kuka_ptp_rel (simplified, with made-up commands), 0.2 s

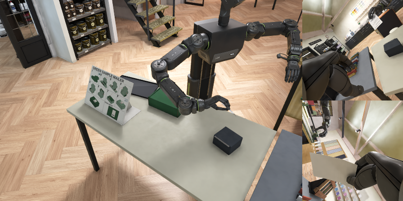R joints 53 73 -64 82 5 60 43, 545 -302 334, 63 65 -42, -16 65 75, 0, tips 13 34 103, 18 45 105, 4 43 104, -10 42 102, -23 43 91. L joints 59 87 -69 131 85 -22 -4, 444 212 291, 29 -30 -91, -64 65 -41, 44, tips 13 -11 105, 18 -68 105, 4 -68 105, -11 -68 102, -23 -70 92. Torso joints 802. Base. Camera 1152 -908 1023, -74 27 -62, 37 93 -5

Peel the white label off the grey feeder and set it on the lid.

R: PTP_REL {A1 -5.29, A2 2.75, A3 1.63, A4 7.92, A5 6.72, A6 -9.44, A7 -8.95}
L: PTP_REL {A1 0.06, A2 -4.81, A3 0.16, A4 -0.05, A5 -7.86, A6 -4.68, A7 7.63}
L: GRIP(43.6)
